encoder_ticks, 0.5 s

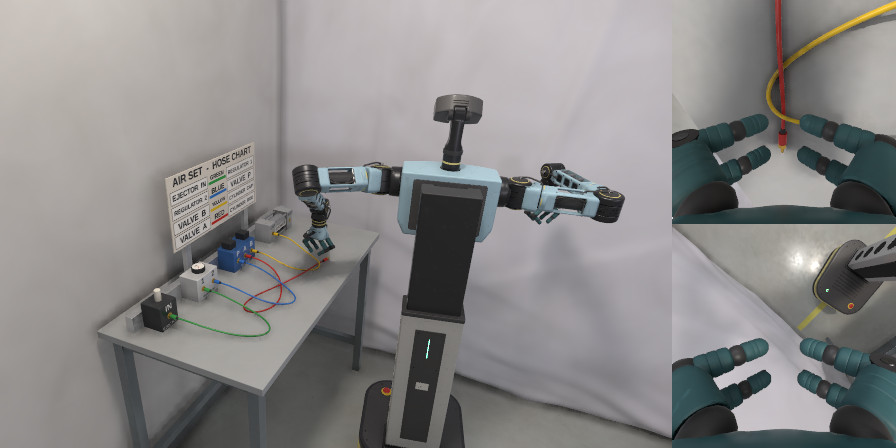R joints 90 104 -86 129 -88 93 84, 318 -409 240, 0 0 -100, -50 87 0, 26, tips 19 -21 109, 19 22 109, -19 21 109, -19 -21 109. L joints 77 126 -119 128 -111 54 68, 171 473 55, 0 0 -100, 46 89 0, 26, tips 19 21 109, 19 -21 109, -19 -21 109, -19 21 109. Torso joints 805. Base. Camera -1480 145 971, 90 14 -42, 17 -98 4
3074,3237,1064,3512,1050,3105,3009,26,19,-21,109,19,22,109,-19,21,109,-19,-21,109,2923,3486,689,3502,789,2661,2827,26,19,21,109,19,-21,109,-19,-21,109,-19,21,109,805,0,0,2048

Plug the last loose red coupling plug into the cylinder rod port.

3074,3237,1064,3512,1050,3104,3009,26,19,-22,109,19,21,109,-19,21,109,-19,-21,109,2972,3335,599,3443,733,2625,2947,26,19,21,110,19,-22,109,-19,-22,109,-19,21,109,805,0,0,2048
